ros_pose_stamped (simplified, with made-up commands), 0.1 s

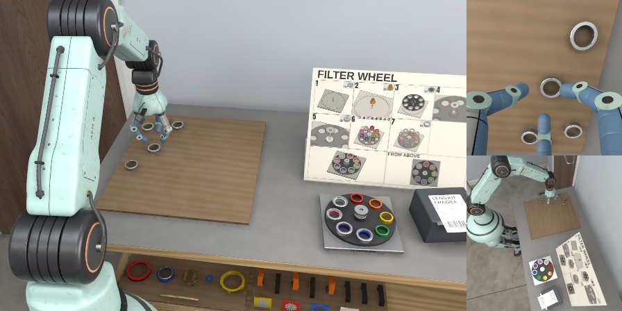R 544 -24 69, -1 0 -100, 57 82 -1, 45, tips 0 -30 147, 26 16 146, -26 15 147. Base. Camera -483 -313 829, 78 5 -63, 5 -100 -2
pose: {position: {x: 0.5435, y: -0.0242, z: 0.0692}, orientation: {x: -0.300, y: -0.954, z: 0.002, w: 0.005}}
gripper: {position: 0.0447}
thumb: {thumb_x: 0.0000, thumb_y: -0.0304, thumb_z: 0.1466}
index: {index_x: 0.0257, index_y: 0.0156, index_z: 0.1461}
middle: {middle_x: -0.0265, middle_y: 0.0153, middle_z: 0.1465}
base: {forward: 0.0000, left: 0.0000, turn_left: 0.000}

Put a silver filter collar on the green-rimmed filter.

pose: {position: {x: 0.5501, y: -0.0133, z: 0.0662}, orientation: {x: -0.313, y: -0.950, z: 0.003, w: 0.005}}
gripper: {position: 0.0444}
thumb: {thumb_x: 0.0000, thumb_y: -0.0305, thumb_z: 0.1466}
index: {index_x: 0.0264, index_y: 0.0156, index_z: 0.1461}
middle: {middle_x: -0.0258, middle_y: 0.0154, middle_z: 0.1464}
base: {forward: -0.0001, left: 0.0000, turn_left: 0.000}
